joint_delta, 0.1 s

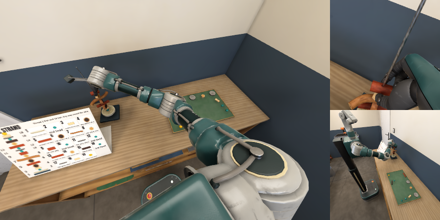R joints 59 8 -54 74 25 -65 62, 700 112 230, 13 37 -92, 99 -7 12, 10, tips 15 29 125, 15 64 126, 7 44 67, -10 41 60, -22 40 54. Torso joints 726. Base. Head -28 55. Camera 119 -35 687, 51 -27 -82, -46 -89 0

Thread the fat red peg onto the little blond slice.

R500499500499500500500503t500498500i500502500m500500500r500500500l500500500 B500500500 E500500
